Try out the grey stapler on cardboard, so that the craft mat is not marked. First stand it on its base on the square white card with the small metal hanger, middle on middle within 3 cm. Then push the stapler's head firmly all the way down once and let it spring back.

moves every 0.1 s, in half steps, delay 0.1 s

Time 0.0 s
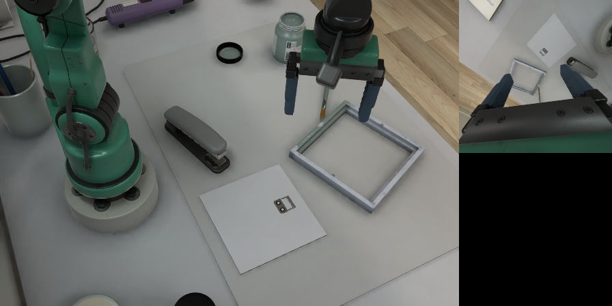C553 R531608349503600496401503513076

hold
R496510517497494501500
R493524541496486502500
R481540566491476503500
R473550580488470504500
R462558589486466503500
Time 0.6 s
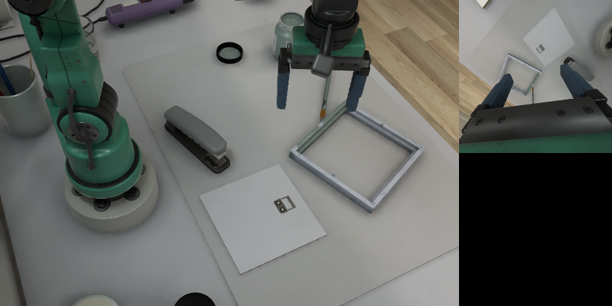C553 R528615360502600490400502499076

R452560586486464503500
R443560578486464503500
R437562569486464500500
R429564559485462497500
R424564549486462496500
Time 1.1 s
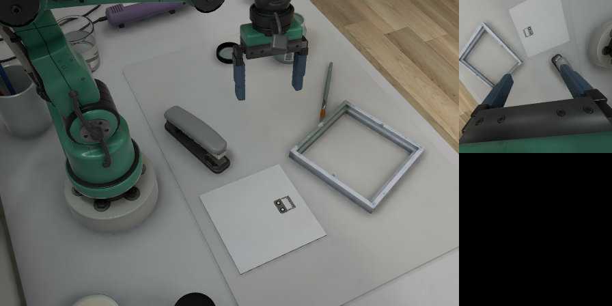C553 R513631380507597478406499467076

R421562537487462494500
R420560525488462492500
R426556512488466492500
R435550501489468491500
R450538496493474493500
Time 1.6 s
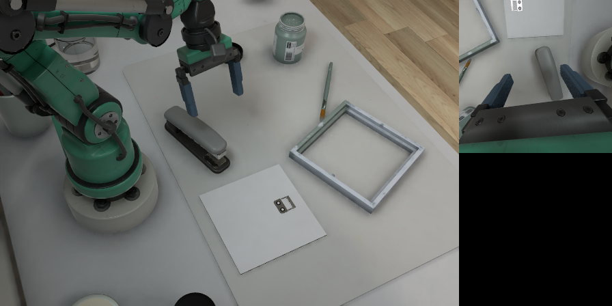C553 R494646385522593472421500439076

R464528493496480495500
R477518495497488498500
hold
hold
R500502500
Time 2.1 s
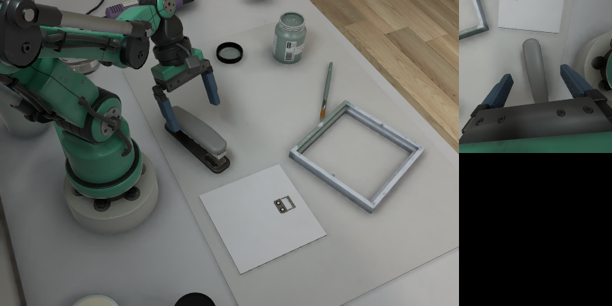C553 R489650384527592472427500432076

R500520500500500500500
R497540501500498500500
R497552501500496500500
R497552501500496500500
R498540499500496500500
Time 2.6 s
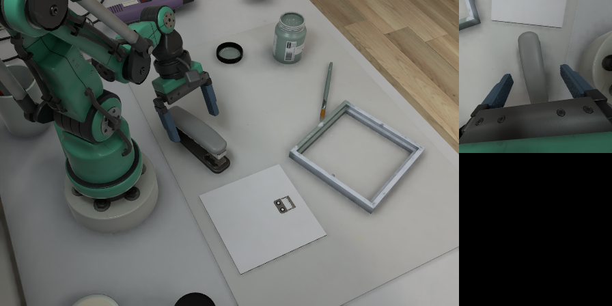C553 R489660384527592472429500430076

R498526499
R498514499
hold
hold
hold
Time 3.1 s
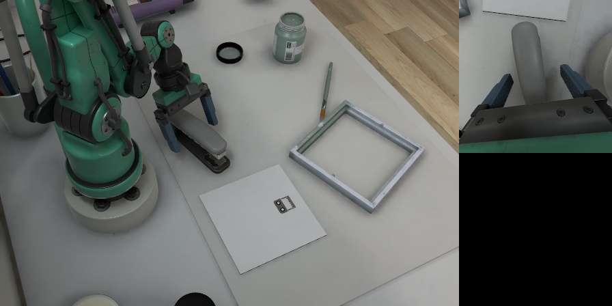C553 R488663384528592472429500429076

R500500500500500500460
R500500500500500500460
R500500500500500500460
R500500500500500500460
R500500500500500500460
R500500500500500500463
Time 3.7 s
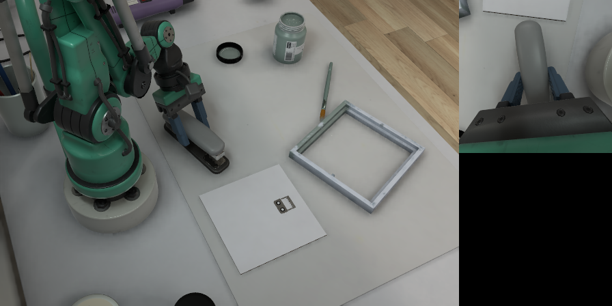C553 R488663384528592472429500429036

hold
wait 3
R504478498500502500500
R508456495500504500500
R524444482500508500500
R550444466500512500500
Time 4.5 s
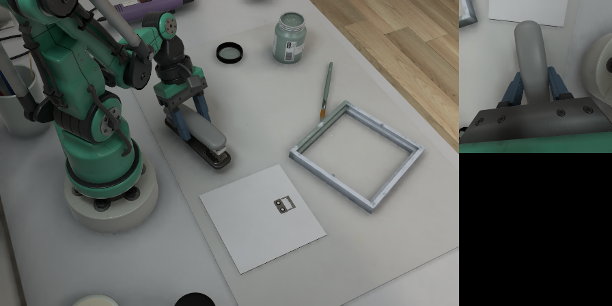C553 R490656383526592472427500431036

R576456449500518500500
R588476437499520497500
R587492423499522497500
R574498410498520499500
R554502404500520500500
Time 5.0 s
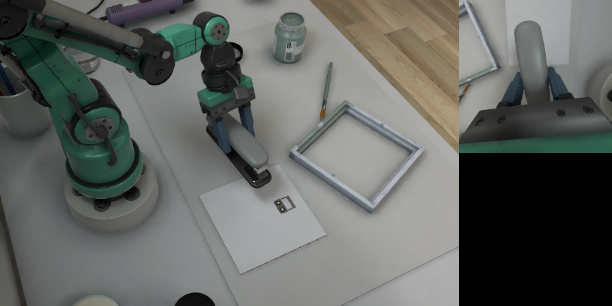C553 R510651365521592468417500445036

R534508406500518500500
R519518422498514499500
R509530449498508499500
R505530474500504500500
R502516489500502500500
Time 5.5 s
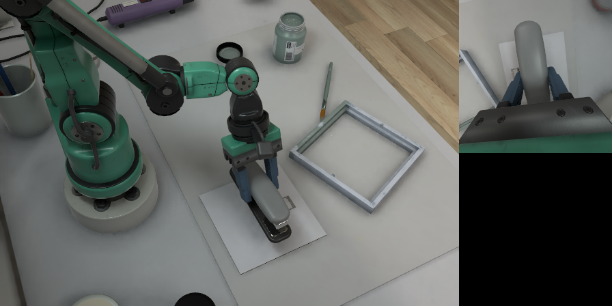C553 R515656349518592466411500454036

R501504498
hold
hold
R500514500
R500528500
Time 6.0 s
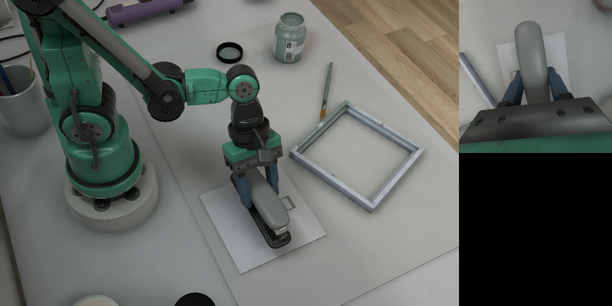C553 R515657348518592465411500454036

R500530500
R500520500
R500512500
R500508500
hold
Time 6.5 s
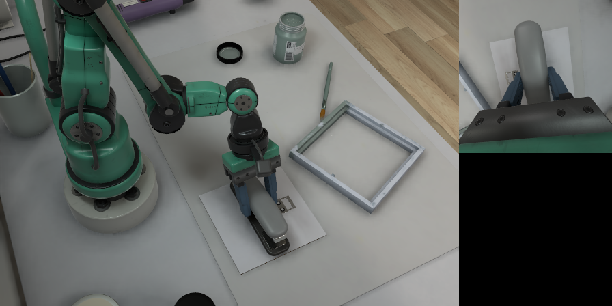C553 R515663348518592465411500454036

hold
R500502500
hold
hold
R500498500
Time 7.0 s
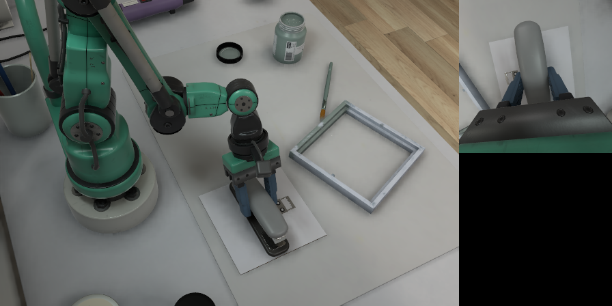C553 R515663348518592465411500454035

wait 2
R500500500
R500500500500500500516
hold
R500500500
hold
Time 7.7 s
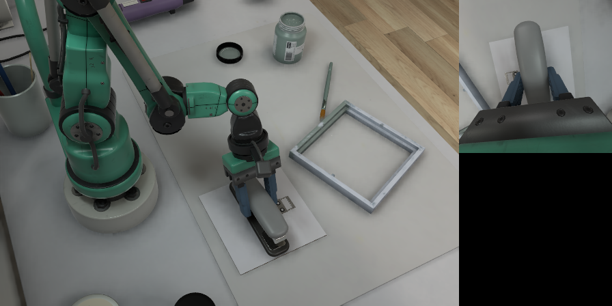C553 R515663348518592465411500454046

hold
hold
R502480497
R505458492
R507448485
R508454484
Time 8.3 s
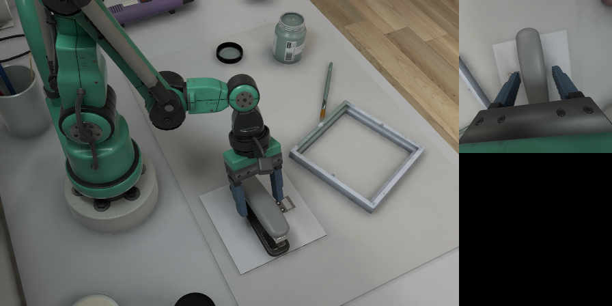C553 R516657347518592465411500454051

R508470488
R503488495
hold
hold
R507500485500500500460
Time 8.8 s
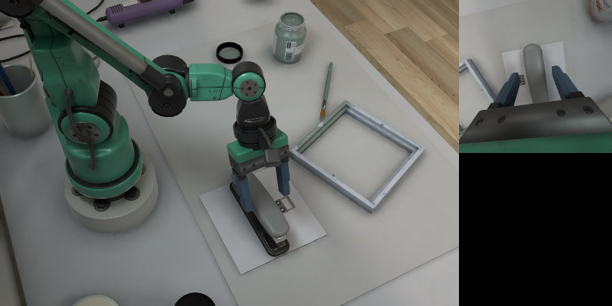C553 R517652345518592465411500454051

R514498471500500500460
R518500464500500500460
R518502469
R511504479
R506504487500500500466
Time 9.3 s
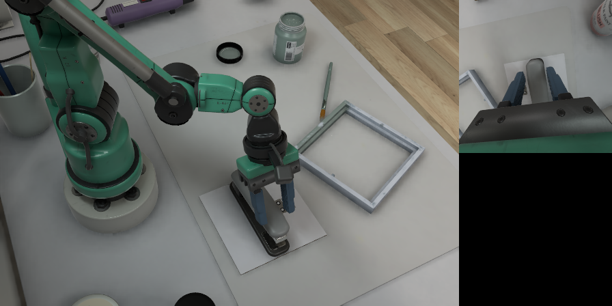C553 R520653338518592466411500454013

hold
hold
hold
hold
hold
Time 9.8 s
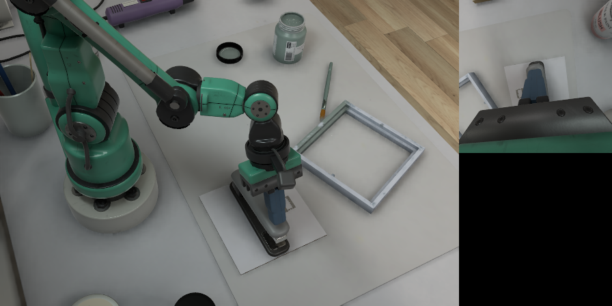C553 R521653337518592466411500454000

hold
R500508500
R501520498
R502530497
R502532497
R501528498
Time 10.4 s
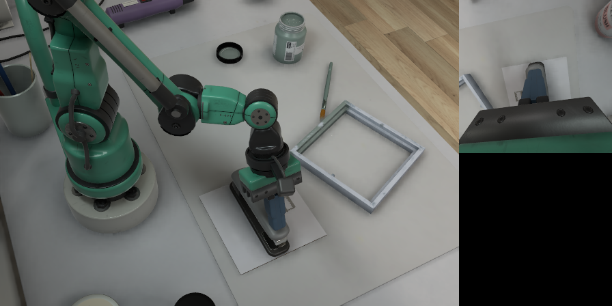C553 R521657337518592465411500454000

R500520500
hold
hold
R499512502
R499514502
R499514502
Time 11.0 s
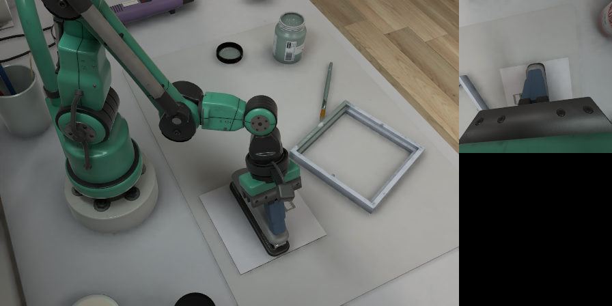C553 R521659336518592465411500454000

R499514502
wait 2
R499500502
R498482503
R497462505
R497454505
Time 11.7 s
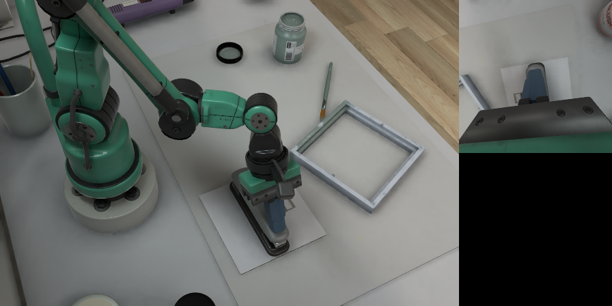C553 R521656337518592465411500454000

R498466503
R499486502
hold
hold
R500470500500500500540
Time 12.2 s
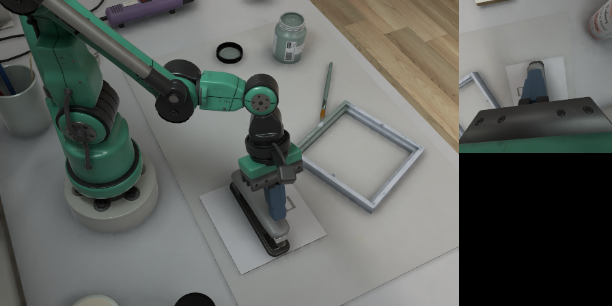C553 R521650338518592466411500454000

R500442500500500500540
R500424500500500500540
R500420500500500500540
R500426500500500500540
R500442500500500500530
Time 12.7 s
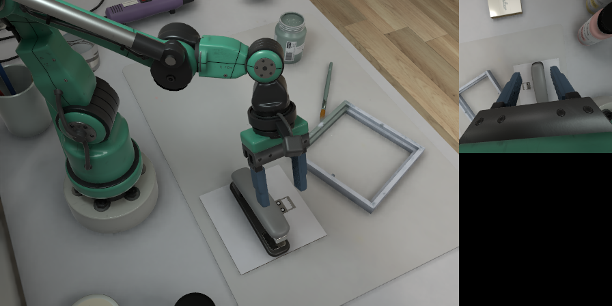C553 R521633338518592466411500454067

R500468500
hold
hold
hold
hold
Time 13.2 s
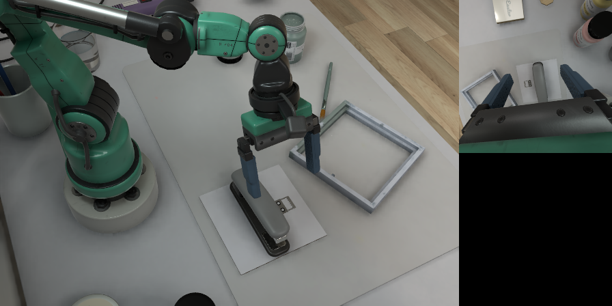C553 R521629338518592466411500454076

hold
hold
hold
hold
hold
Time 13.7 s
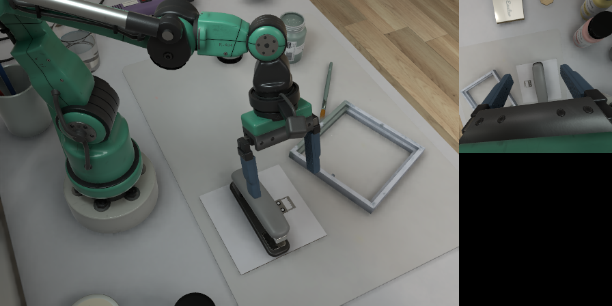C553 R521629338518592466411500454076

done
